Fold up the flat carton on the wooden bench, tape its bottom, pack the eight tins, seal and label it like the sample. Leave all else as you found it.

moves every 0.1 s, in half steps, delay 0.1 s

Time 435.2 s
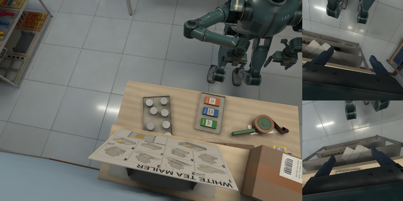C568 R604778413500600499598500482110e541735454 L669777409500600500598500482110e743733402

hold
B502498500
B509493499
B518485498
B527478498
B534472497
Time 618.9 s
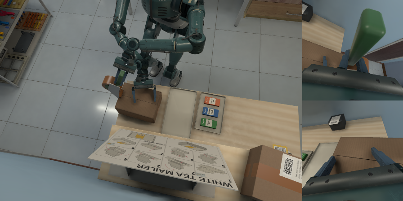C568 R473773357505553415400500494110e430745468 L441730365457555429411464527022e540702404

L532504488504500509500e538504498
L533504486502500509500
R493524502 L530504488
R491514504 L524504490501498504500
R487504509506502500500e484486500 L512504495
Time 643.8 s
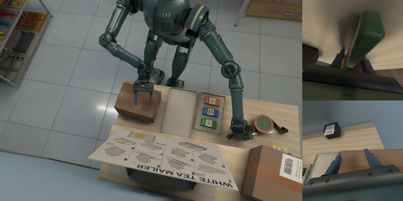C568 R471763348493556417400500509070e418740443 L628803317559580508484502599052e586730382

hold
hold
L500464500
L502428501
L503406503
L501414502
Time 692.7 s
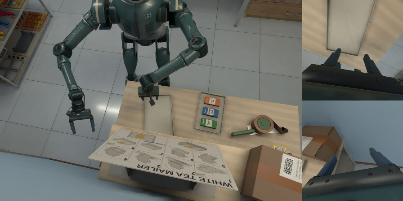C568 R387772312510557419401500488100e352737426 L479774362500600500400500497070e542703400

done
